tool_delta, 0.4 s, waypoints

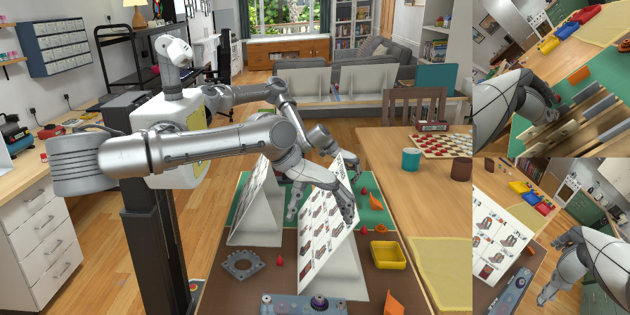R 143 439 651, 0 100 0, 100 0 -8, 104, tips 9 -10 133, 25 112 135, 6 113 135, -11 113 131. L 411 702 1268, 9 100 -2, -98 9 18, 12, tips 16 -37 134, 26 -65 136, 7 -65 136, -11 -44 71. Base. Camera 769, -3 40 91, 100 8 0

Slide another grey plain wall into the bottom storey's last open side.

R500500500m500500500 L500502515500500500499t500500500i500500500m500500500r500500500 B500500500
